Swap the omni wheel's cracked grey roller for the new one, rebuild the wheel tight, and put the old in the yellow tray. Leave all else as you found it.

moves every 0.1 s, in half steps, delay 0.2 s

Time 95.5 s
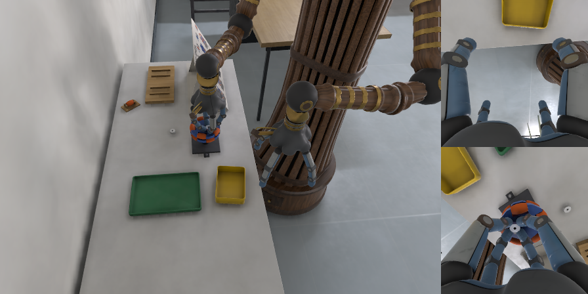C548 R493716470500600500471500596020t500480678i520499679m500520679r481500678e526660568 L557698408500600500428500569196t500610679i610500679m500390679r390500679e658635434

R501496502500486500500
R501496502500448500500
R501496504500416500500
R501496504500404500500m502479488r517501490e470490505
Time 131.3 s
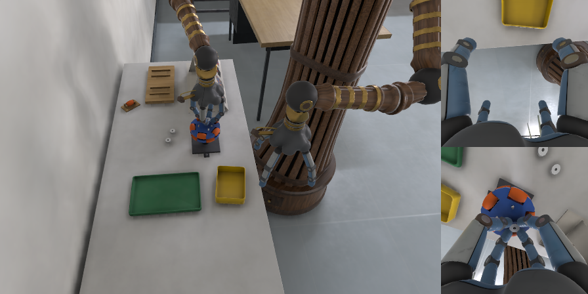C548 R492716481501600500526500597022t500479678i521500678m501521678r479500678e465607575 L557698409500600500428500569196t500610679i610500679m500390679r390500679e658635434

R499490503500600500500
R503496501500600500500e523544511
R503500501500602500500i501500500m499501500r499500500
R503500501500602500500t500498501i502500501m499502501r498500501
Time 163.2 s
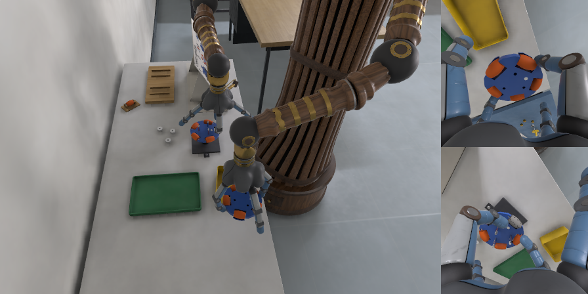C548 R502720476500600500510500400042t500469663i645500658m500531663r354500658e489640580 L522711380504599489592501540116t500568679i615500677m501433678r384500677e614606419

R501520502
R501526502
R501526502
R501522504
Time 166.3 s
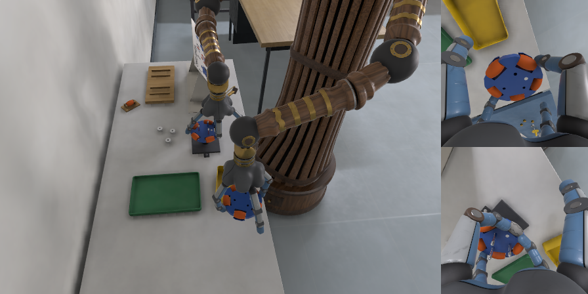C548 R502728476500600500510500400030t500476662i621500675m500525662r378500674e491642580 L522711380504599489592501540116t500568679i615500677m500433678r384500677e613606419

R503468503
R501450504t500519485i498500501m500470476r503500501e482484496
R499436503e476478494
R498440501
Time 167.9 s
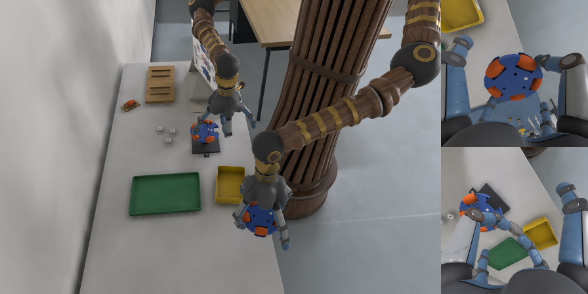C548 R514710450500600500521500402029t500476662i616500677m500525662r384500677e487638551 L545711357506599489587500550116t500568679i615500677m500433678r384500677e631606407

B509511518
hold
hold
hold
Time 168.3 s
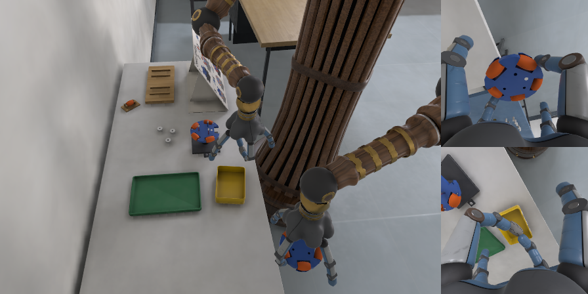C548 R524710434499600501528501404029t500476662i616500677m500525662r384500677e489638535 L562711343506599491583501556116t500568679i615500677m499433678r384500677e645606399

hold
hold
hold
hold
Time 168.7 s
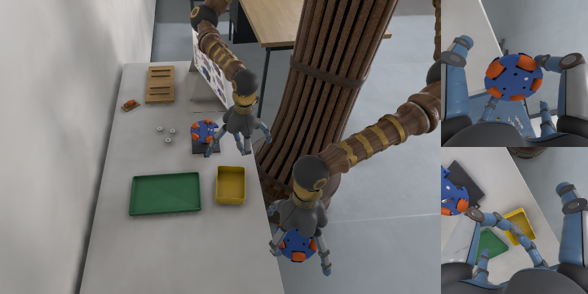C548 R523710437500600500527500404029t500476662i616500677m500525662r384500677e490638535 L560710346506599490583500556115t500568679i615500677m499433678r384500677e643606400

hold
L499490509
hold
R495502493500512500500
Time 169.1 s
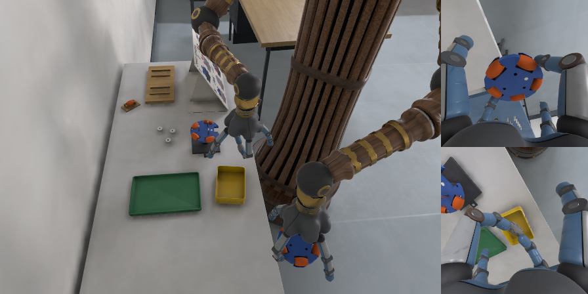C548 R524710435500600500527500404029t500476662i616500677m500525662r384500677e490638535 L561711344506599490583501556115t500568679i615500677m499433678r384500677e644606400

R490504480500530500500
R485508465500552500500 Lm501554480
R478512453498572501500
R475514450498582501500e534510460
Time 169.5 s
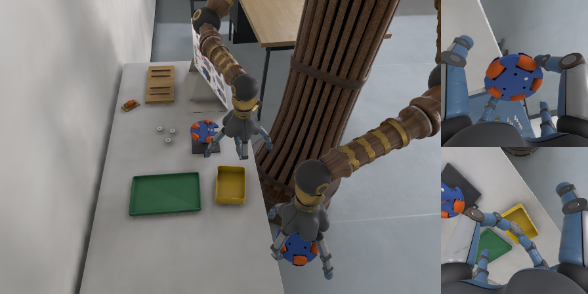C548 R521711431500600500505500400029t500476662i616500677m500525662r384500677e493640532 L560711345506599490583500556115t500568679i615500677m499433678r384500677e643606400

R472518448498586501500e532502454
R478536457498570501500e532504460
R486556473498546501500e529506470
R493556488496524501500
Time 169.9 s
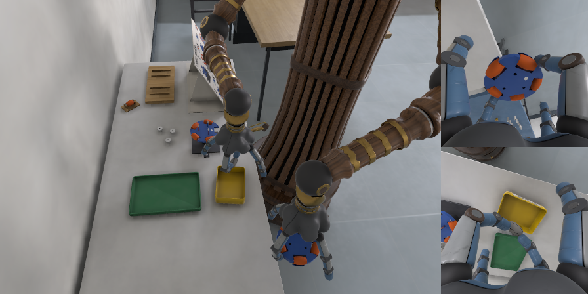C548 R515717420501600501447501415029t500476662i616500677m500525662r384500677e501641523 L561711345506599490583501556115t500568679i615500677m501433678r384500677e643606400

R497542499 L501494504
R501524502
hold
hold
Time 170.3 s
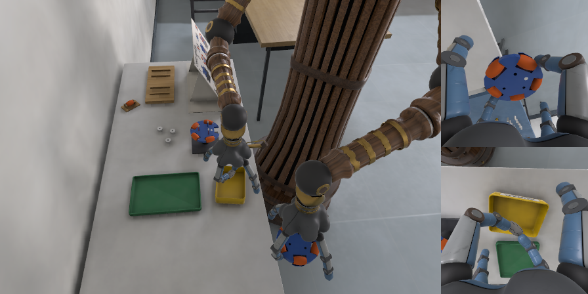C548 R514727418501600500438500421029t500476662i616500677m500525662r384500677e504643522 L561711345506599490583501556115t500568679i615500677m501433678r384500677e644606400

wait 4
R501498504
hold
hold
R503512503
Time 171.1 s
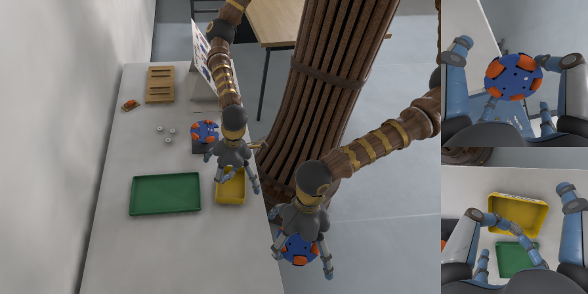C548 R514727418500600499438500421029t500476662i616500677m500525662r384500677e504643522 L561711345506599490583501556115t500568679i615500677m501433678r384500677e643606400

R506528504503500501500
R505534507
R500534506
R500534506
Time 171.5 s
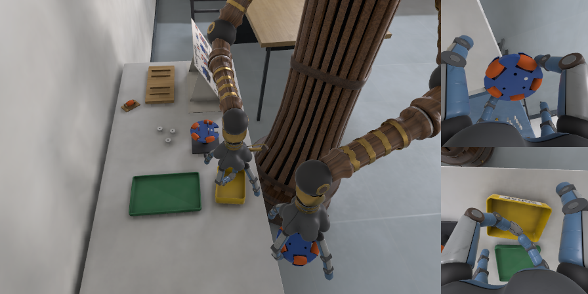C548 R515732418500600501438500421029t500476662i616500677m500525662r384500677e506644521 L561711345506599490583501556115t500568679i615500677m501433678r384500677e643606400

R501532504 Lm498554480
R501530504e506496487
R501526504e504494488
R501514502498498501500
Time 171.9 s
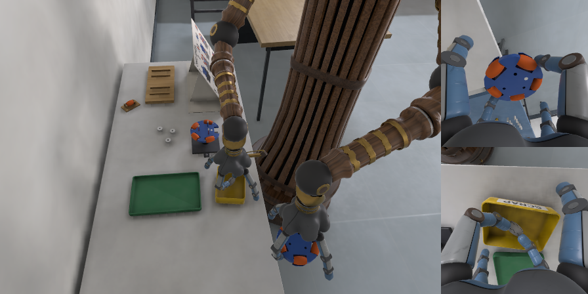C548 R515740419500600501438501421029t500476662i616500677m500525662r384500677e508645520 L561711345506599490583501556115t500568679i615500677m499433678r384500677e644606400

hold
hold
hold
Rt500510493m500483489
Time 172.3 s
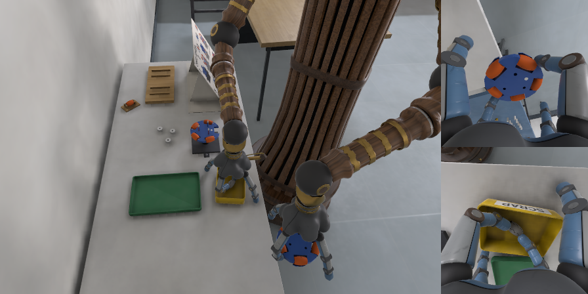C548 R515742418499600500439500421029t500476662i616500677m500525662r384500677e508645520 L561711345506599490583501556115t500568679i615500677m499433678r384500677e643606400

Rt500500501m500499500
Rt500499500m500501500 Lm501554480
Rt500498500m500502500
Rt500498499m500502500
Rt500497500m500503500
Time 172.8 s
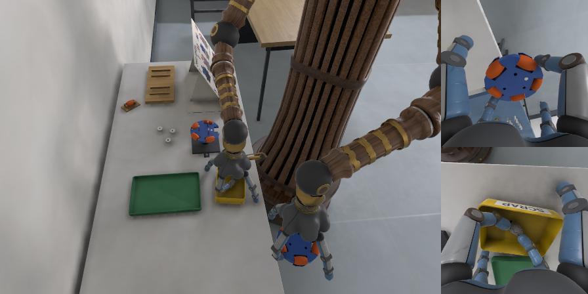C548 R515742418499600500439500421032t500475663i616500677m500526663r384500677e508645520 L561711345506599490583501556115t500568679i615500677m499433678r384500677e643606400

Rt500497500
Ri509500496r491500496
Ri519500490r483500491
Ri520500488m500501500r479500487
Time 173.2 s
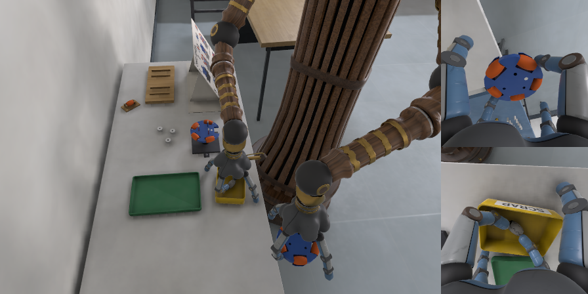C548 R515742418499600500439500421038t500471663i616500677m500529663r384500677e508645520 L561711345506599490583500556115t500568679i615500677m500433678r384500677e643606400

Ri516500489r481500487
Ri513500490
Ri509500493r492500493
Ri506500495r496500496
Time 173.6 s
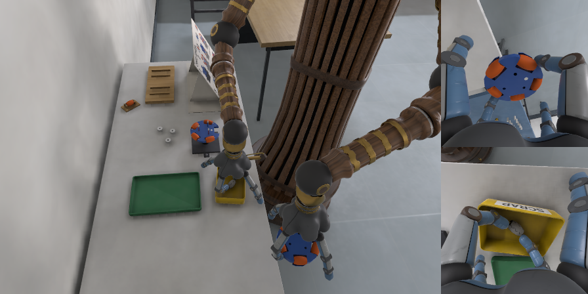C548 R515742418499600500439500421039t500471662i637500664m500530663r360500663e508645520 L561711345506599490583501556115t500568679i615500677m500433678r384500677e643606400

Rr496500497
R500488504
R500468504i501500499
R499446503
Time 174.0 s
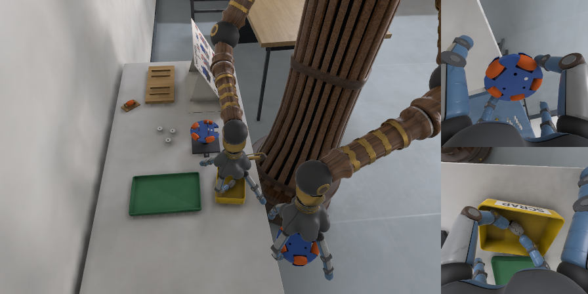C548 R515742419499600500439500421039t500471662i645500658m500530663r357500660e508645520 L561711345506599490583501556115t500568679i615500677m500433678r384500677e643606400

R501426502
R496410508e474484503
R487396518502502499500e465482509
R468412540e466490530
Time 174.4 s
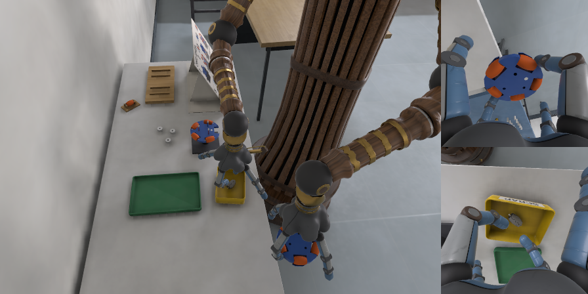C548 R515729419499600500439499421039t500471662i646500658m500530663r354500657e504644523 L561711345506599490583500556115t500568679i615500677m500433678r384500677e643606400

R440450569502504499500e471506560
R423482590502506499500t500499500m500501500e476514579
R416496597502506499500e482516583
R419500598502506499500e487512581
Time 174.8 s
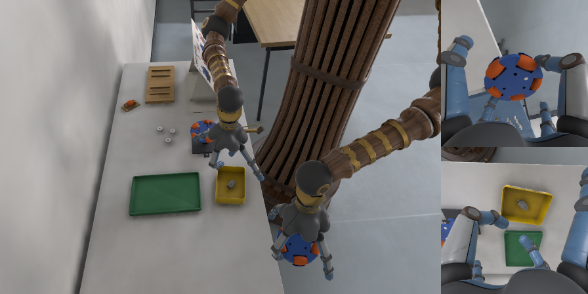C548 R506713429499600499437499422039t500471662i646500657m500530663r354500657e498646538 L561711345506599490583500556115t500568679i615500677m500433678r384500677e644606400

R419500598e491508578
R418500596502504499500t500499500e492506576
R418500596502506499500e492502571
R418500596504506500500e493498569
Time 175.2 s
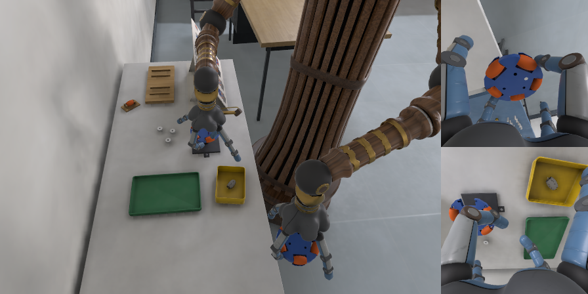C548 R488713451500600499435499424041t500470662i646500657m500531663r354500657e497649558 L561711345506599490583501556115t500568679i615500677m500433678r384500677e643606400

R419500598503506501500e494494564
R419500598502506499500m500501500e494492564
R418500596502506499500e492490558
R420500596503506501500e490488555
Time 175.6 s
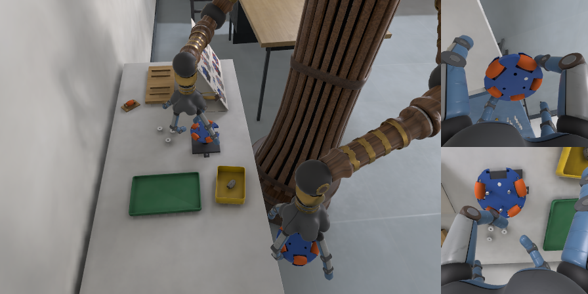C548 R470713472500600499431499427042t500469663i646500657m500531663r354500657e497649576 L561711345506599490583500556115t500568679i615500677m500433678r384500677e643606400

R420498596503506501500e492484552
R422498595502506499500t500499500m500501500e492482548
R422498595502506499500e489482545
R420498596e488480543
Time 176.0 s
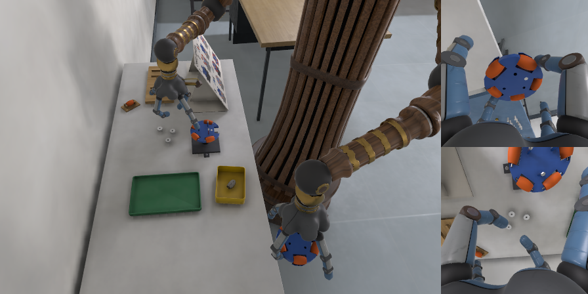C548 R452713493500600500428500430043t500469663i646500657m500531663r354500657e497646589 L561711345506599490583500556115t500568679i615500677m500433678r384500677e643606400

R421496593501504502500e489478538
R421496593501506502500t500499500m500501500e485476535
R424498594500506500500e484476532
R423500590500506500500e482474526
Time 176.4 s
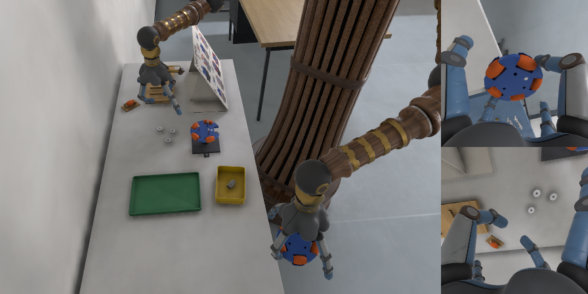C548 R434713514500600500426500433045t500468663i646500657m500532663r354500657e496642600 L560711345506599490583500556115t500568679i615500677m500433678r384500677e643606400

R424506583501506502500e478474517
R433520565
R444538540501502502500
R452552515
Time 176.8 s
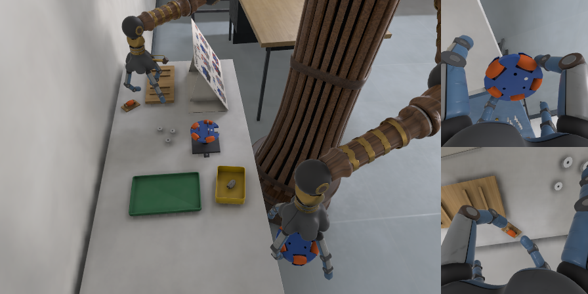C548 R416715533500600500423500436046t500467663i646500657m500533663r354500657e492637605 L560711345506599490583500556115t500568679i615500677m500433678r384500677e643606400

R460560500
R468558495
R475546496
R487528499
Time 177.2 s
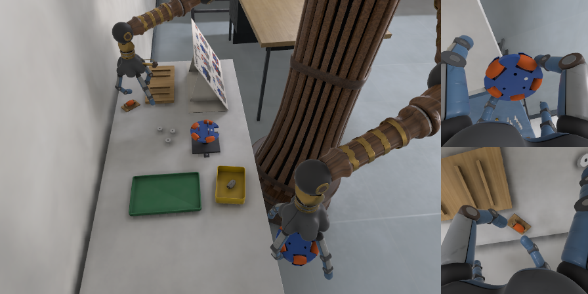C548 R405728537501600500423501436046t500467663i646500657m500533663r354500657e487635597 L560711345506599490583500556115t500568679i615500677m500433678r384500677e643606400

R497510499
hold
hold
hold
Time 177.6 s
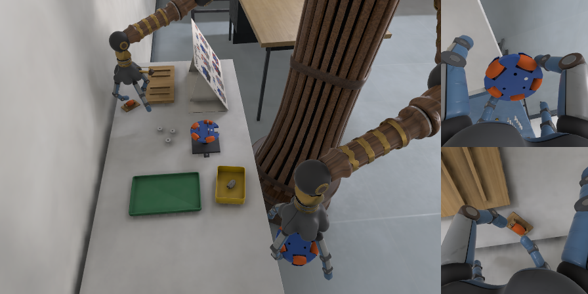C548 R402733536500600500423500436046t500467663i646500657m500533663r354500657e486635594 L560711345506599490583500556115t500568679i615500677m500433678r384500677e643606400

hold
hold
hold
hold
hold
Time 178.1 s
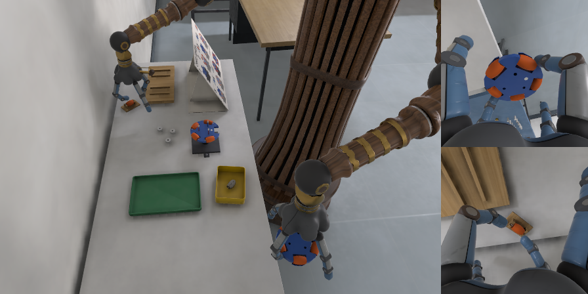C548 R402733536500600500423500436046t500467663i646500657m500533663r354500657e486636594 L560711345506599490583500556115t500568679i615500677m500433678r384500677e643606400

R506496498
hold
hold
hold
R491506499
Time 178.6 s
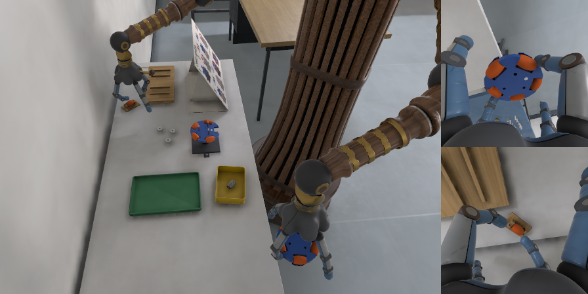C548 R402733536500600500423500436046t500467663i646500657m500533663r354500657e486636594 L560711345506599490583500556115t500568679i615500677m500433678r384500677e643606400

R478514498
R477518496
R482518498
R492518501
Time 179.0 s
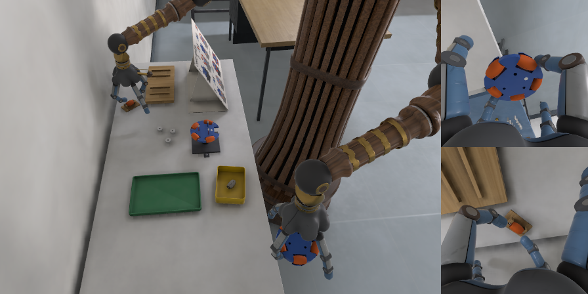C548 R398736535500600500423500436046t500467663i646500657m500533663r354500657e483634589 L560711345506599490583500556115t500568679i615500677m500433678r384500677e643606400

R501518502t500502500m500498500e489494481
R504512500t500501499i499500501m500496498r501500501
R503504501t500506497i495500504m500489494r506500505
R503504501t500503500i501500500m500498500r500499500
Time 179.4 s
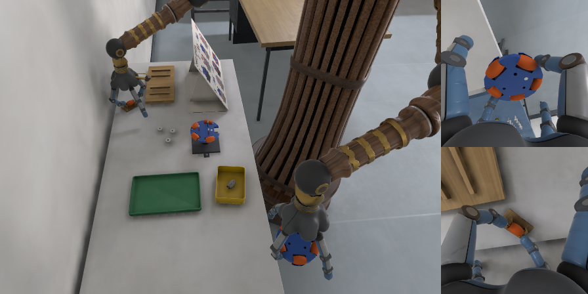C548 R397741535500600500423500436044t500468662i646500658m500531663r354500657e481633586 L560711345506599490583500556115t500568679i615500677m500433678r384500677e643606400

R503506501t500504498i499500501m500492496r502500502
R504502500500500500500t500511493i495500505m500483490r506500505
R504500500t500499502i501500499m500503503r498500499
Rt500497504m501507505
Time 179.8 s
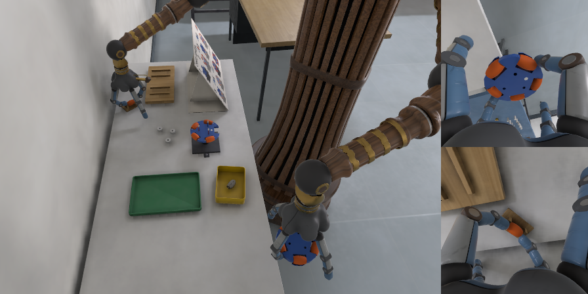C548 R397742535500600500423500436031t500473660i644500660m499524659r357500660e481633585 L560711345506599490583500556115t500568679i615500677m500433678r384500677e643606400

Rm501508505
R503500501t500497504i505500496m501507504
Rt500498502i504500496m500501502
Rm500497501
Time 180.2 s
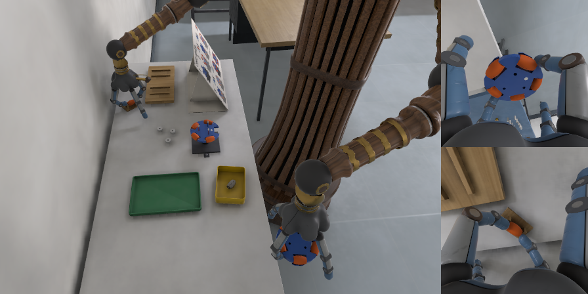C548 R397742535500600500423500436037t500472662i643500661m500528662r355500658e481633585 L561711345506599490583500556115t500568679i615500677m500433678r384500677e643606400

Rt500499501m500496501
Rm500496501
Rm500496501
Rm500496501
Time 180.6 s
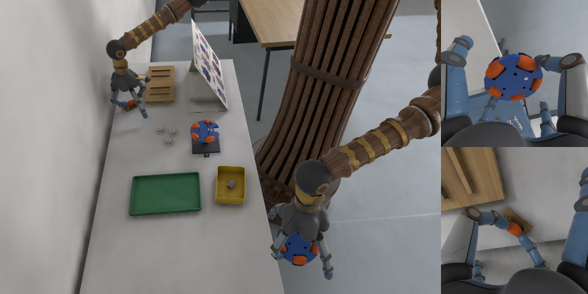C548 R396741535500600500423500436034t500471662i646500657m500525662r354500658e481633585 L560711345506599490583500556115t500568679i615500677m500433678r384500677e643606400

Rt500503499i499500501m500496498
Ri497500503r503500503
Rt500504498i496500504m499496497r505500504
Rt500503499i495500504m499496498
hold
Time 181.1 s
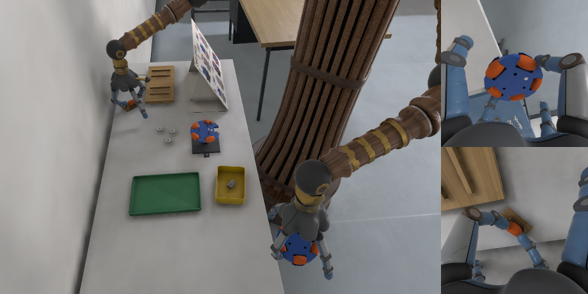C548 R396742535500600500423500436031t500472662i644500659m501523662r356500660e481633585 L560711345506599490583500556115t500568679i615500677m500433678r384500677e643606400

Ri497500502r502500501
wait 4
R505496502
R505490502 Lm498554480
R503484501
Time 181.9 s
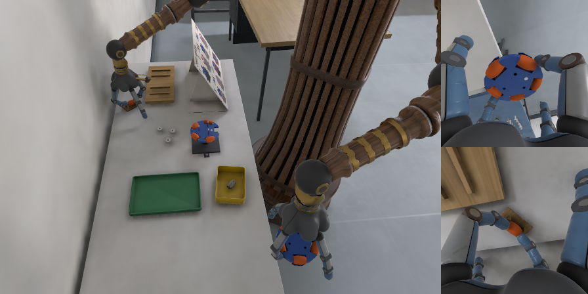C548 R397741535500600500423500436031t500473662i640500663m500523662r361500663e481633585 L560711345506599490583500556115t500568679i615500677m500433678r384500677e643606400

R503480501i499500501r500500501
R504480500
R509480501
R511478502r501500500 Lm501554480
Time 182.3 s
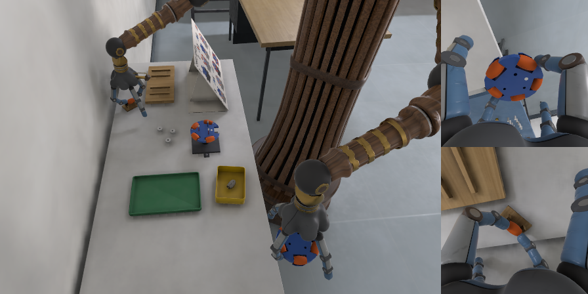C548 R397738535500600500423500436031t500472662i639500663m500523662r360500663e481633588 L560711345506599490583500556115t500568679i615500677m498433678r384500677e643606400

R514478503r499500499
R511486500
Rm501496498r501500500
R503496501
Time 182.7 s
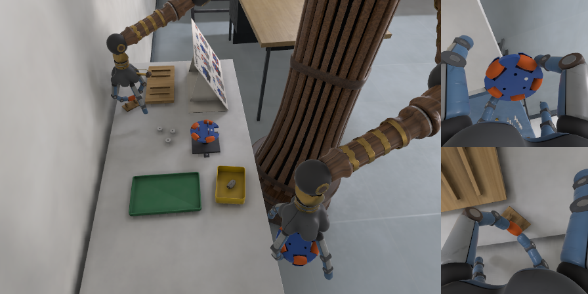C548 R399735535500600500423500436031t500472662i639500663m500523662r360500663e483634591 L560711345506599490583500556115t500568679i615500677m499433678r384500677e643606400

R503496501
hold
hold
R516482496
R530464489500498500500
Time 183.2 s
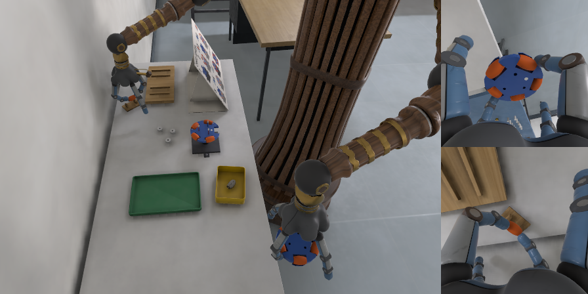C548 R399735535500600500423500436031t500473662i639500663m501523662r362500664e483634591 L560711345506599490583500556115t500568679i615500677m499433678r384500677e643606400

R545448483e512504526
R554438478e514504527
R561438473e517508522
R565442469499496498500e516508513
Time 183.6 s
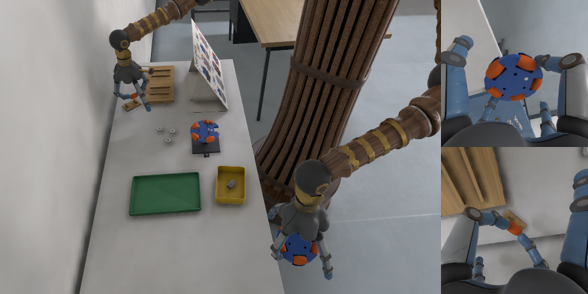C548 R406726532499600500423500436031t500473662i639500663m501523662r362500664e487636598 L560711345506599490583500556115t500568679i615500677m499433678r384500677e643606400

R572452458499490498500e515510505
R579462447500486500500e514512497
R591478434501480502500e513516489 Lm501554480
R597490423501474502500e512518481
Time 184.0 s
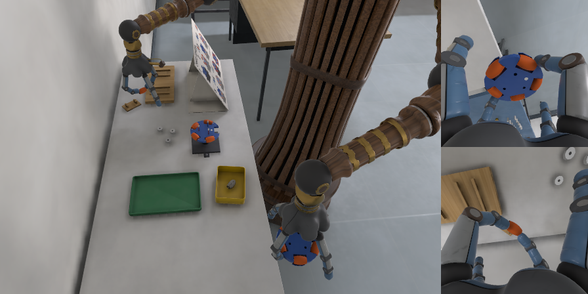C548 R420715524499600500427499432031t500473662i639500663m501523662r362500664e493639602 L560711345506599490583500556115t500568679i615500677m499433678r384500677e643606400

R600496418499472503500m499495497r499500500e507518474
R599496421499470503500e504516471
R601496420499470503500e502514465
R599496421500472504500e497510458
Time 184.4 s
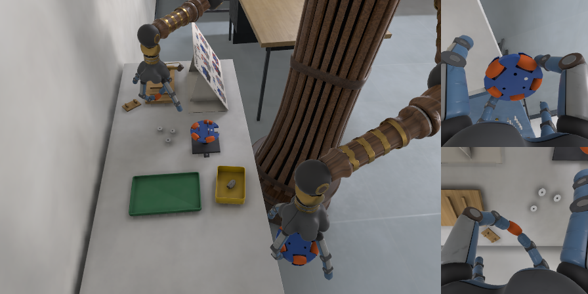C548 R441713506496600499442497419031t500473662i639500663m500523662r361500663e496643598 L560711345506599490583500556115t500568679i615500677m501433678r384500677e643606400

R599496421501472504500e493508452
R599496421501472504500e493510445
R600496418499472503500e493510441
R599494421499472503500e491506435
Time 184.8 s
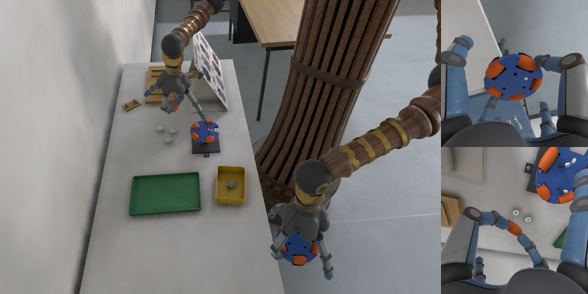C548 R460712491493600499459496409031t500472662i639500663m500523662r361500663e496645592 L560711345506599490583500556115t500568679i615500677m501433678r384500677e643606400

R599494421501472504500
R597496422500472506500
R599496421500470506500
R599496421501470504500
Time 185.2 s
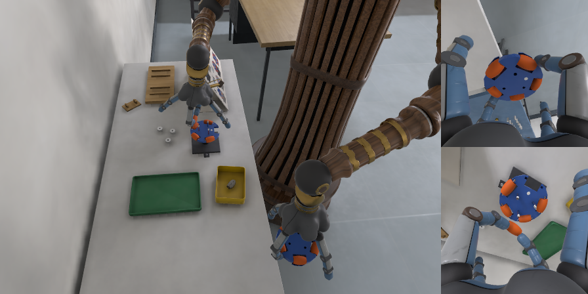C548 R484711470490599498482496402031t500472662i639500663m500523662r361500664e494647574 L561711345506599490583500556115t500568679i615500677m501433678r384500677e643606400

R599496423501472504500e499496404
R597496423500472504500e503492403
R592496425500474504500e509490403
R583496435500476504500e513490408
